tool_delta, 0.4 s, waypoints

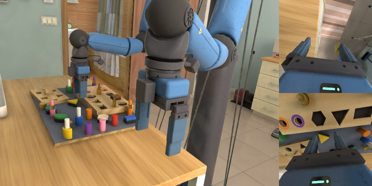R -229 337 937, 0 100 1, 57 0 -82, 52. L 49 224 407, 0 100 0, 53 0 -85, 94. Base. Camera 409, 2 32 95, 100 -7 0

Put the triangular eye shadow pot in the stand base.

R478491521500500499500 L500500500 B500500500
